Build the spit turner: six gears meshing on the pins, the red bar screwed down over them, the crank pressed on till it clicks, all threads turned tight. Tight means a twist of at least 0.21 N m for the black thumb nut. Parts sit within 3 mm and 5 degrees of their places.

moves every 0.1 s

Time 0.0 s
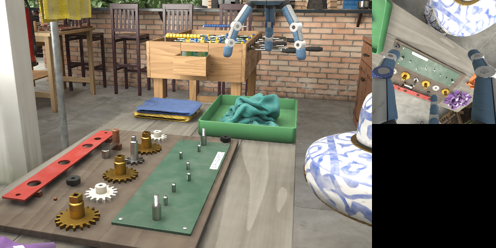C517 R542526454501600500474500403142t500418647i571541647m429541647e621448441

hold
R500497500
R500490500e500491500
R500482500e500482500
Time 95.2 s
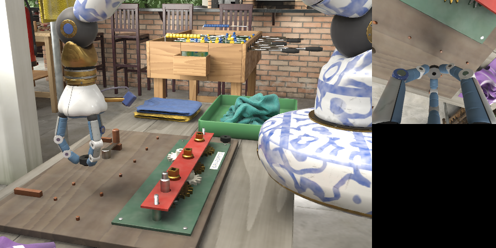C517 R453577430500600499475499403023t500481646i517510646m482510646e514463425

R523495481500446500500t500514493m517490490
R520497484500446500500
R519498485500446499500
R519499485500447499500
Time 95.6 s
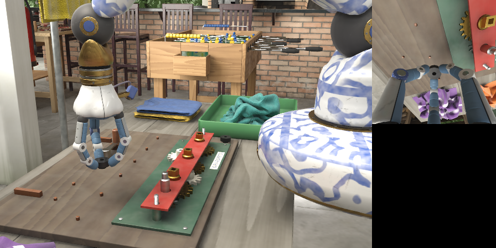C517 R462576423501600499551499414023t500481646i517510646m483510646e519456428

R519500486500446500500
R518500486499446500500e508493508
R518500486499446500500
R519500485499446500500
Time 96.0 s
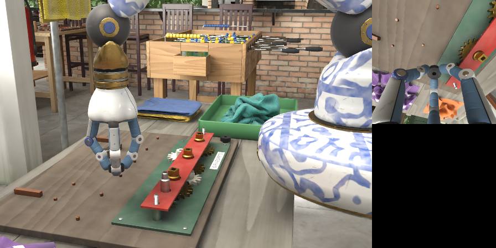C517 R470576417500600499597499477023t500481646i517510646m483510646e523453432

R520500484500446500500e504498522
R521501483500446500500e501503533
R522501483499448500500e499507538
R524501481499451500500i483490490m516489491e498511538
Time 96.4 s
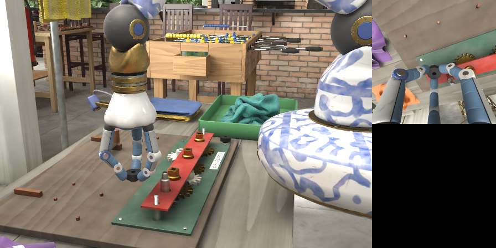C517 R479576410501600499585500552023t500481646i517510646m483510646e523454443

R525501479499458500500e496515535
R524500480499469500500e496513525
R519501484499482500500e496510514
R512504490499492500500t500512495i486492493m514491493e496508507
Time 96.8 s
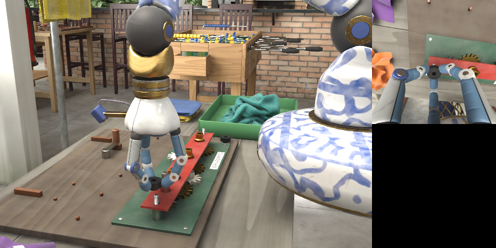C517 R488576403500600499558501581023t500481646i517510646m483510646e522458454

R505504496t500510496i489493495m511493495e496507505
R502502498500500499500e497506506
Re498505505
Ri489492494
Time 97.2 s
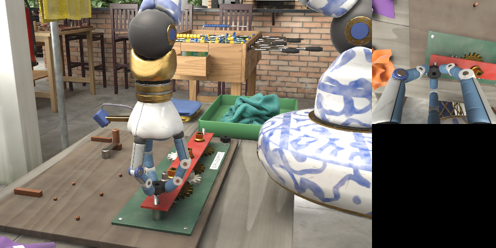C517 R489577403501600499558500582024t500481646i517510646m482510646e521461456

hold
hold
R499500501500500501500
R499501502
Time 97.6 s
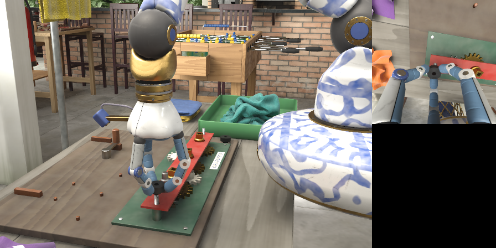C517 R489577403500600499558501582024t500481646i517510646m482510646e521461456

R499503502
R499505502
R499507501501500500500
R500509500
